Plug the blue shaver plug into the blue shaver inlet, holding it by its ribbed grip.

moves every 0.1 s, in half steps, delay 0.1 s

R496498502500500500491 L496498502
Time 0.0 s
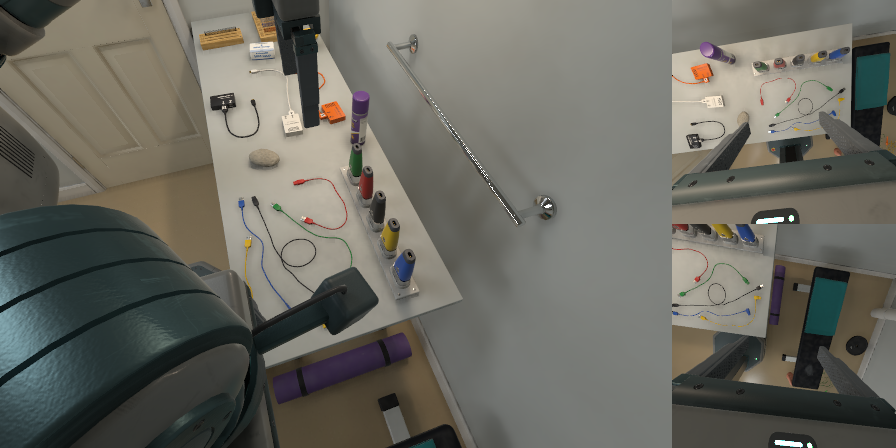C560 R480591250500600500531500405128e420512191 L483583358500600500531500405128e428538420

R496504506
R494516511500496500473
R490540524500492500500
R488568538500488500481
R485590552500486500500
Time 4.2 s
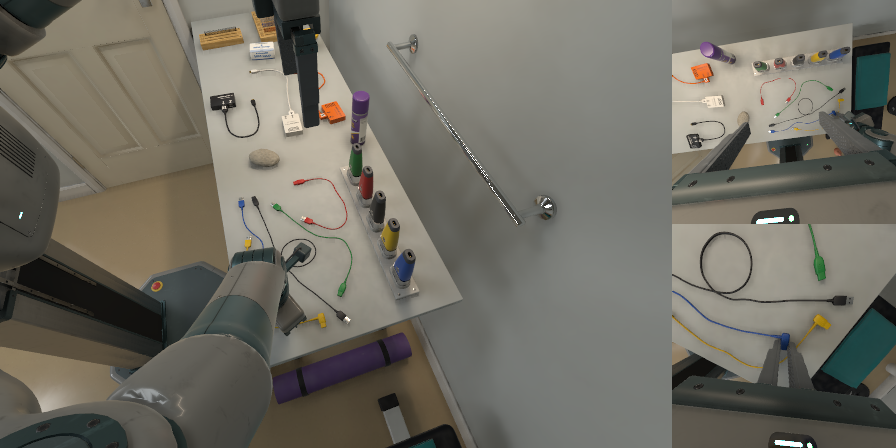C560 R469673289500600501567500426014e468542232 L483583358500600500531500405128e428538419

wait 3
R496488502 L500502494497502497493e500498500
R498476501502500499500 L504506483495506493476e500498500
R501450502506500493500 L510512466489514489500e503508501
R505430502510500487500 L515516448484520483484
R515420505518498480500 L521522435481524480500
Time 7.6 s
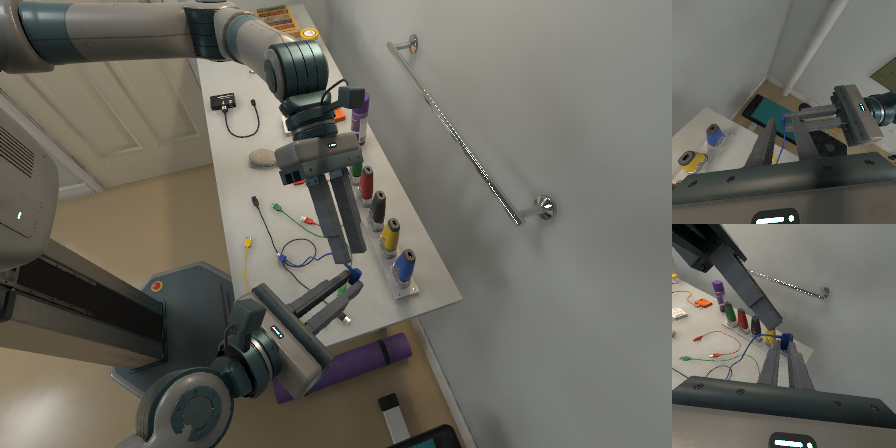C560 R504615289561547564572500431014e424561173 L503605295528562427439453436030e436583411

hold
hold
R496498502
hold
L500502496500502500497
L504510488500502500497
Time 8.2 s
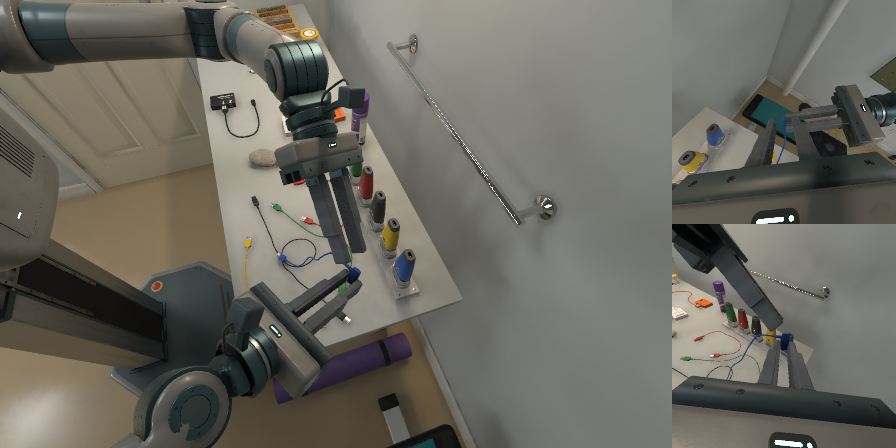C560 R503614289561547564572500431014e424561173 L503605295528562427439453436030e436583411

L506518478500502500495
L507520475
L506516478
L505510485
L501506491
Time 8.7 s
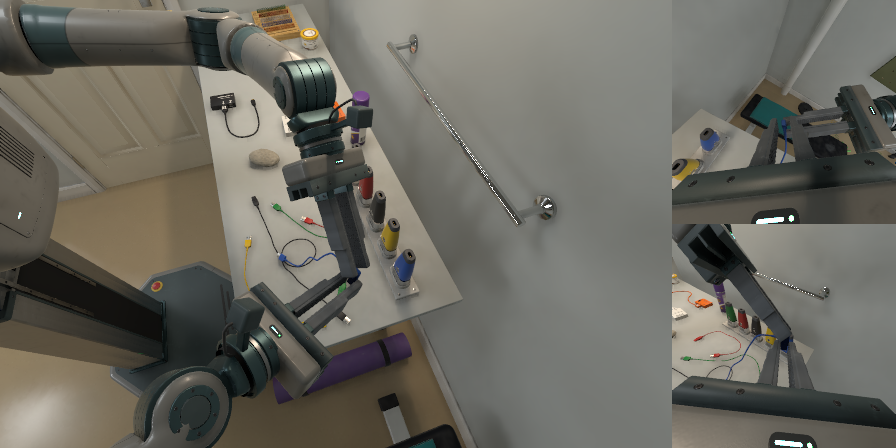C560 R503614289561547564572500431014e424561173 L505609290527563427438453437022e437585406

L498502496
L497500499500500500497
L498498501500500500497
L498498501500500500481
hold
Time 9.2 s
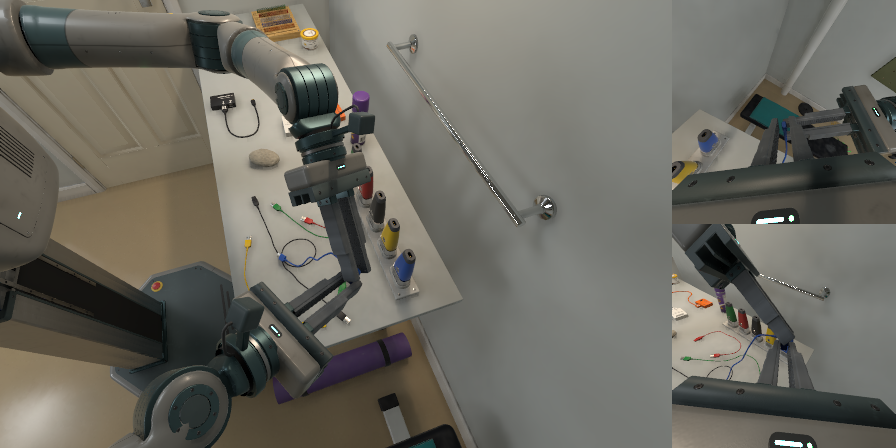C560 R503614289561547564572500431014e424561173 L506610289527563427438453437019e437586405

hold
L496496502
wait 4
L494494502
L493494503
hold
hold
hold
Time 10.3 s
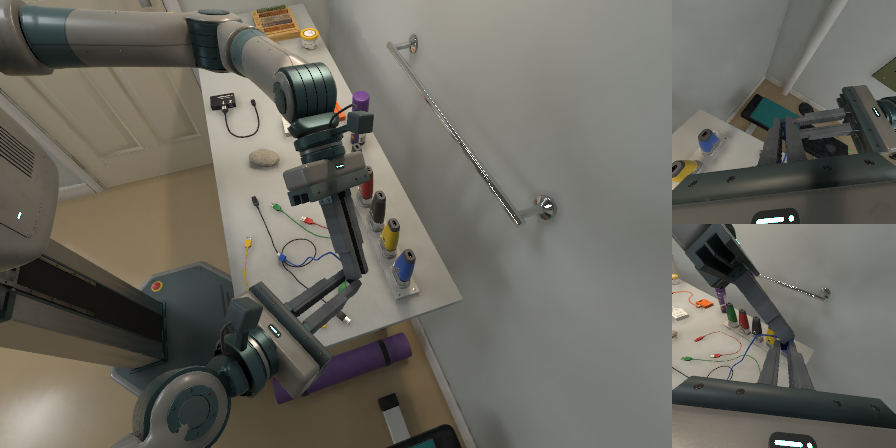C560 R503614289561546564572500431014e424561173 L506610289528563427439453436008e437586405

R500500500500500500516
hold
R498498501
hold
R496496500 L499498503
R492494497 L503502507502500499500
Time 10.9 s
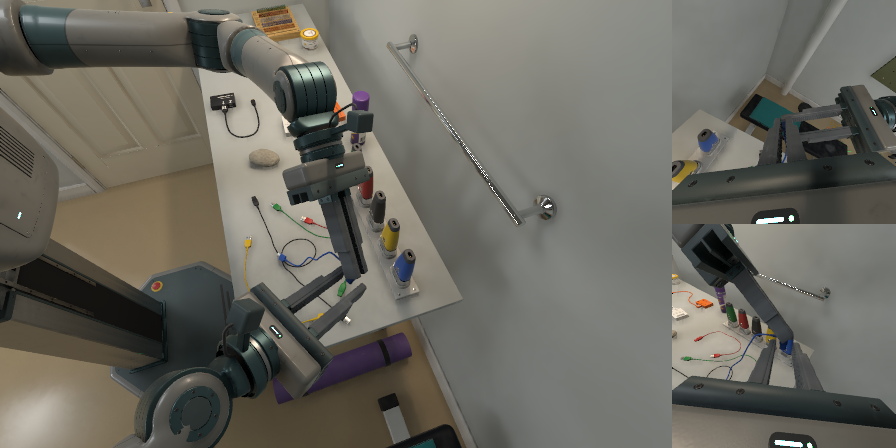C560 R503614289561546564572500431030e424561173 L505609289527563427438453437008e437586405

R485488491 L511508515503504497500
R479482481 L525518524505510491500
R473478477 L538526534507516486500
R476482480 L550532542513522479500
R482488488 L558536545515528474500
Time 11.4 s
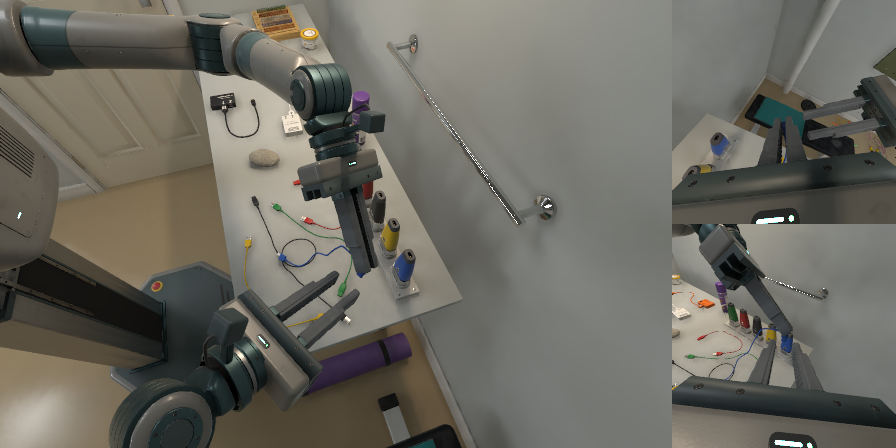C560 R501612286561546564572500431030e419564170 L510612293526563427433457439008e437587405

L561538548516530472500
L561540548518532471500
R496496502 L561540548518532471500
L560538546518530471500
L559538543518530471500
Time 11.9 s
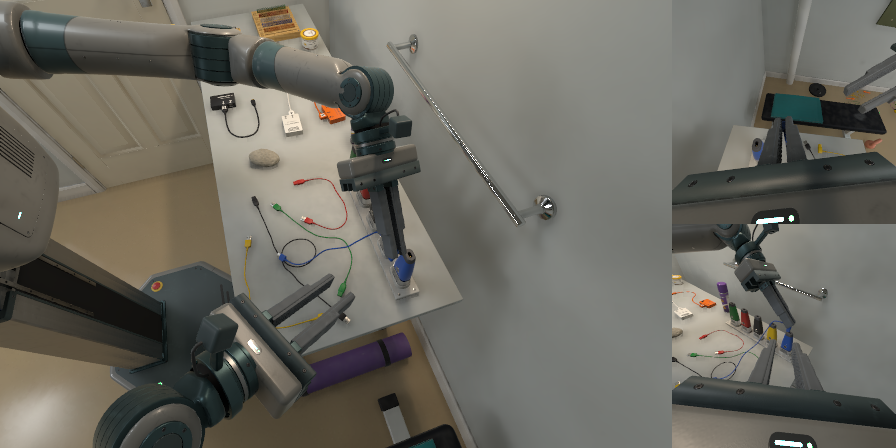C560 R499611285561547564572500431030e416567169 L525622304522568430413482455008e438588398

L553540539517526473500
L539544531513520479500
L522544521507512486500
L507536512
L500524506
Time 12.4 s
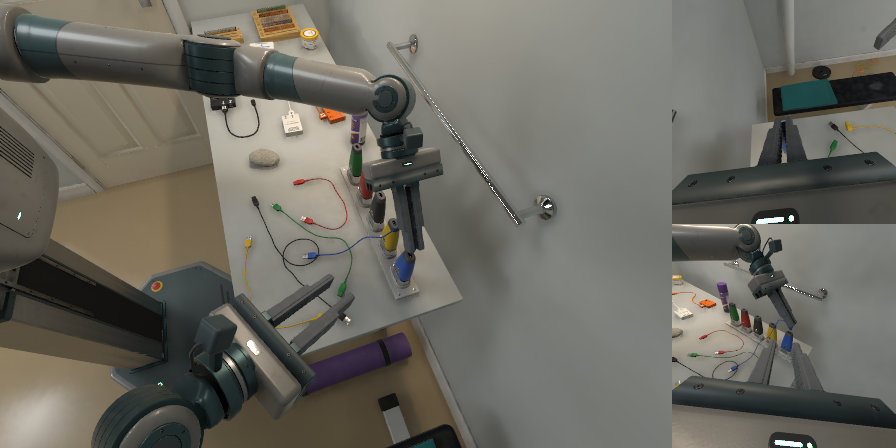C560 R499611285561546564572500431030e415567169 L534631310521571433405498469008e440587386

L497510503502500499500
hold
hold
hold
hold
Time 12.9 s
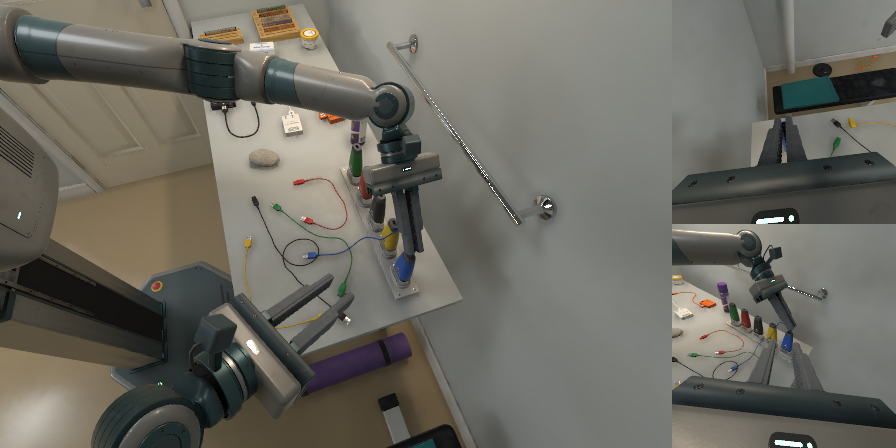C560 R499611285561546564572500431030e415567169 L535634311521571433405500470008e439588384

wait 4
L494500502
L494504502499498498500
L495508504
L495512504
L494514502
L494520502500500500500
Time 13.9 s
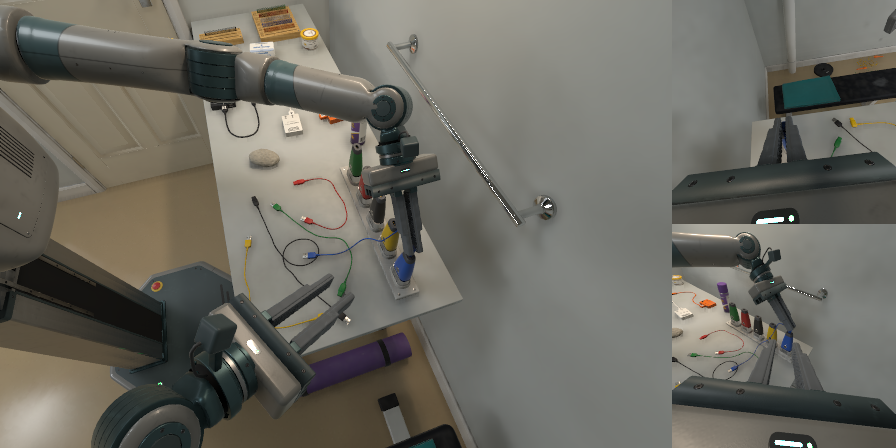C560 R499611285561546564572500431030e415567169 L535636311522571433405501469008e439590385

L494522502
L494524502
L494522502
hold
hold
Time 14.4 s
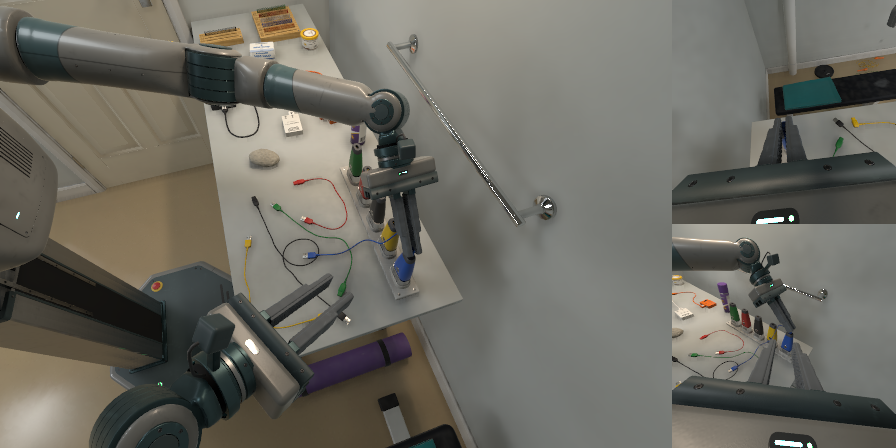C560 R498611285561546564572500431030e416567169 L535637311523570432405501469008e439591385

L494512502
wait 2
L494504502500500500500
L494496502e501494502
L494494502
L494494502500500500500
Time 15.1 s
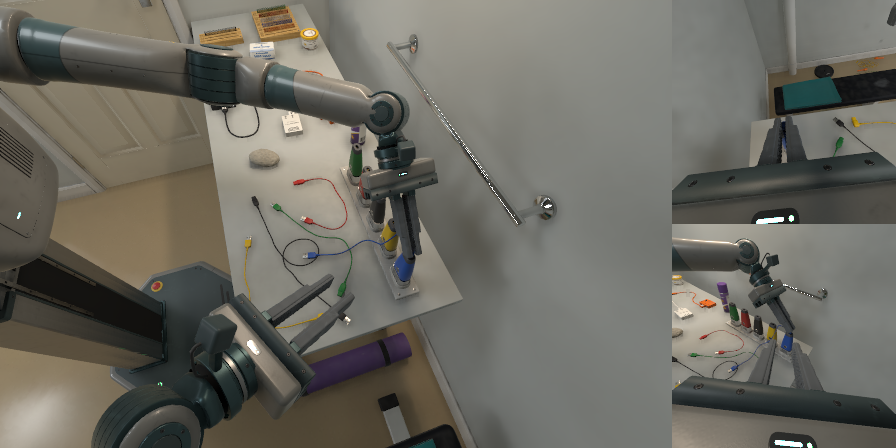C560 R499611285561546564572500431030e416567169 L535638311523570432405501469008e439592386

L494496502
L494498502
hold
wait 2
L494498502500500500524
hold
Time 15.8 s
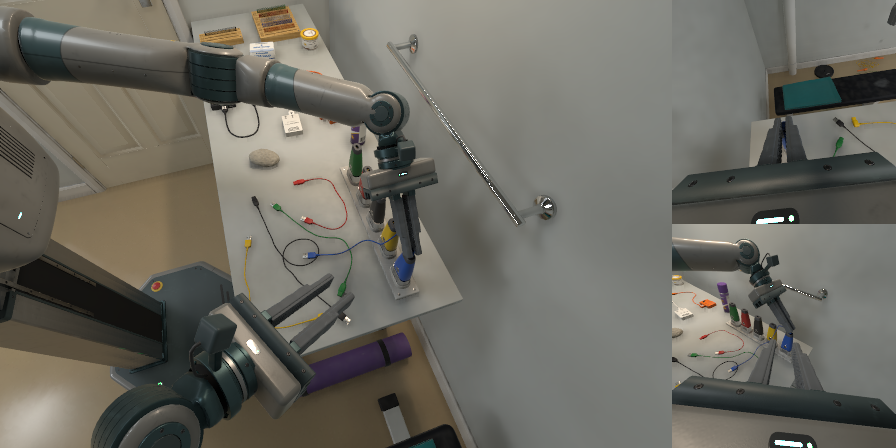C560 R499611285561546564572500431030e415567169 L535638311523570432405501469008e439591387

hold
hold
L494496502
L494494507
L489486520500500500511
L482474540
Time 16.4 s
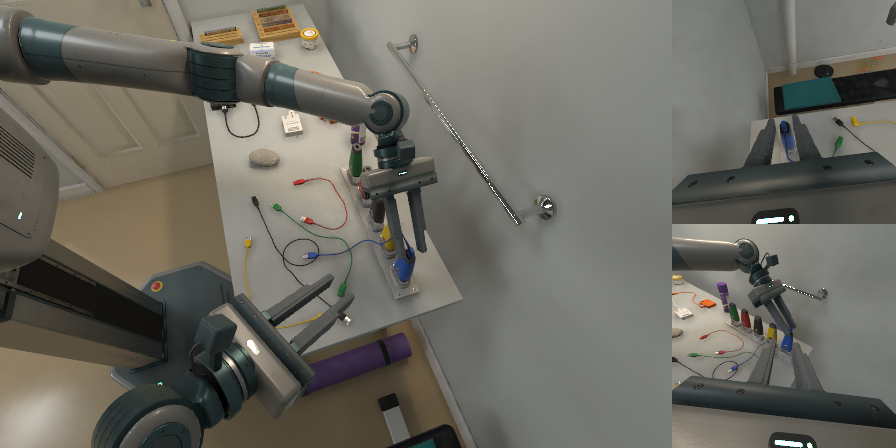C560 R499611285561546564572500431030e415567169 L535638312523570432405501469032e439591387

L476462562500500500525
L471452575
L474454572
L477464555
L485476532e494492526
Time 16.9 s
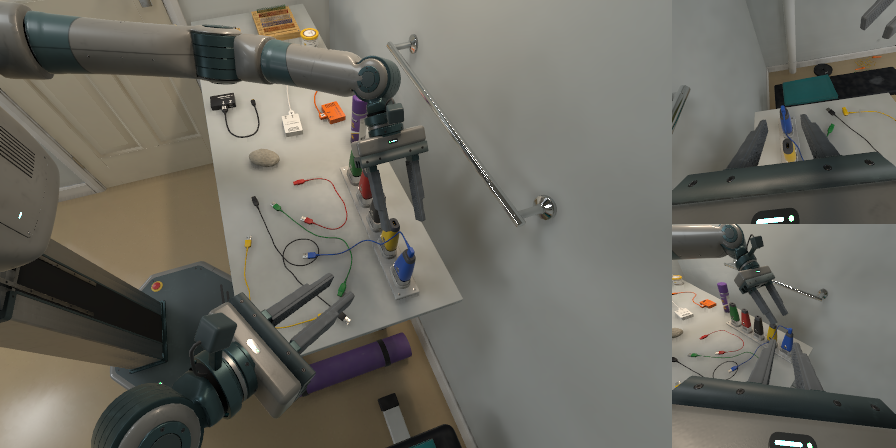C560 R498611285561546564572500431030e415567169 L530630325523570432405501468062e436591403

Le498492510
L493494505500500500503
hold
hold
hold
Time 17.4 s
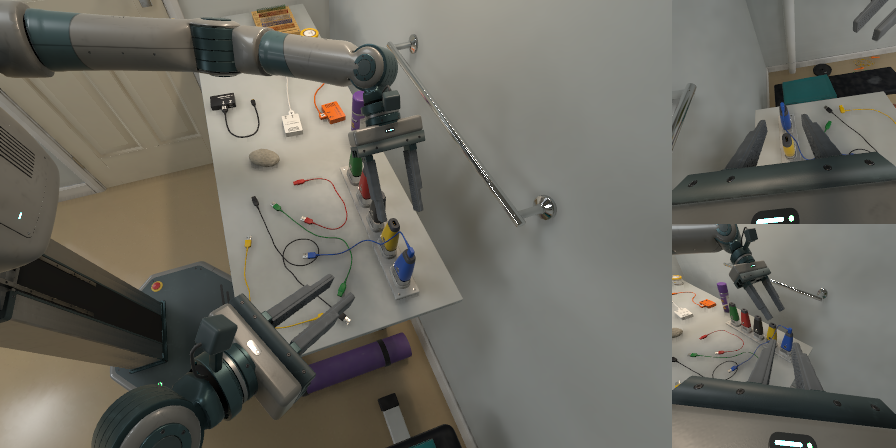C560 R499611285561546564572500431030e415567168 L529628328523570432405501469065e435590408

hold
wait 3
L498500501
hold
hold
hold
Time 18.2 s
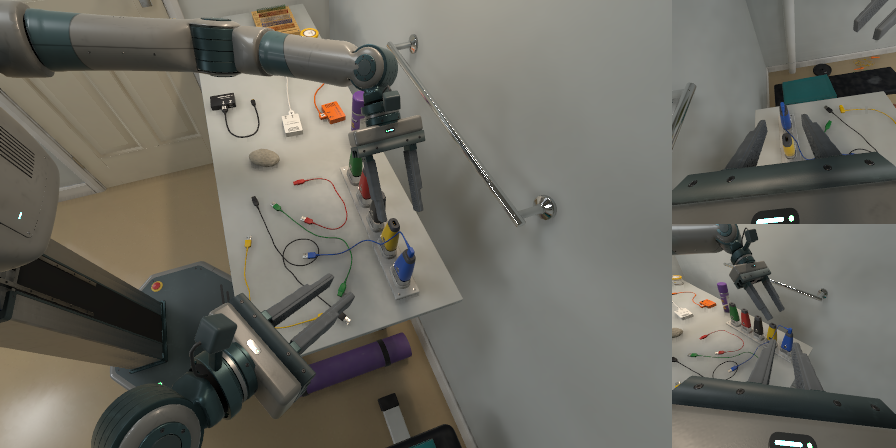C560 R499611285561546564572500431030e415567168 L529628328523570432405501469065e436590407

hold
hold
hold
hold
hold
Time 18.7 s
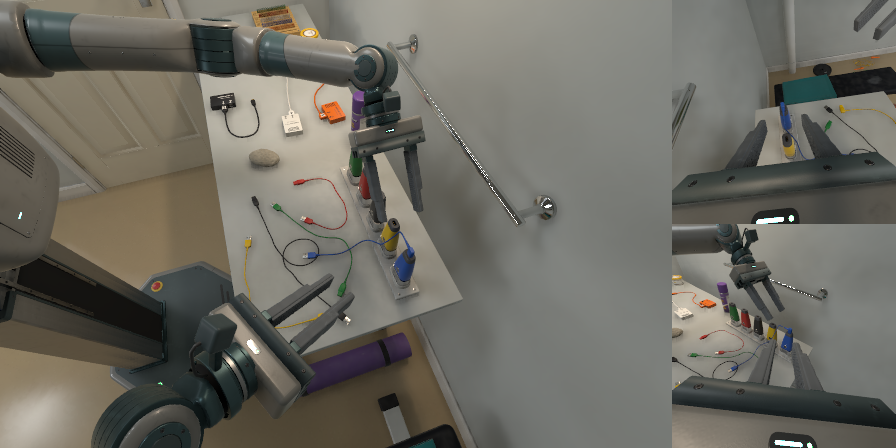C560 R499611285561546564572500431030e415567168 L529628328523570432405501469065e436590407

hold
hold
hold
hold
hold
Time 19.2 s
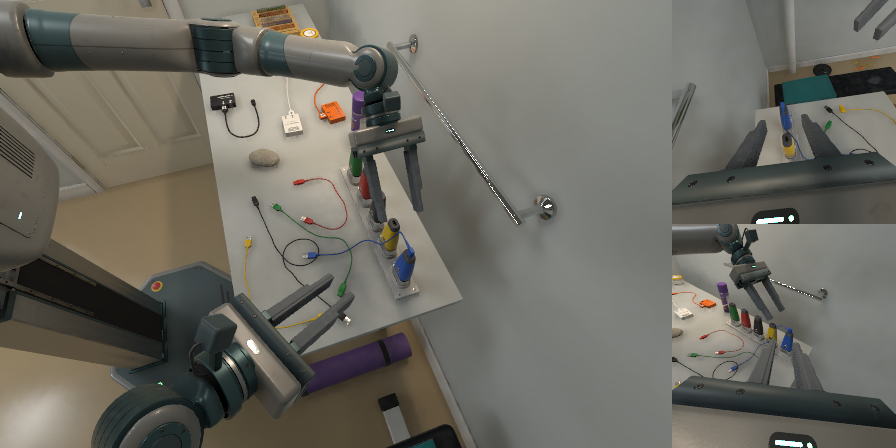C560 R499611285561546564572500431030e415567168 L529628328523570432405501469065e436590407

done
